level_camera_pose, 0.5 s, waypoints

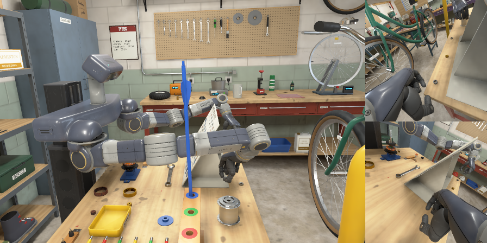R 135 457 855, -25 97 -5, -19 0 98, 4, tips 18 33 106, 18 61 108, 7 44 74, -10 40 66, -21 39 60. L 246 473 1371, -18 96 -20, -64 4 77, 12, tips 17 -28 106, 17 -66 108, 7 -44 74, -10 -40 66, -22 -39 59. Base. Camera 1393, -1 26 97, 100 3 0
R534614464475597495481500598004t500500500i500500500m500500500r500500500l500500500 L561618593482596480436504577012t500500500i500500500m500500500r500500500l500500500 B500500500

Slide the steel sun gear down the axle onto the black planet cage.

R534614464475597495481500598005r500500499 L562627580470585456417500556013t500501501m500500499l501500500
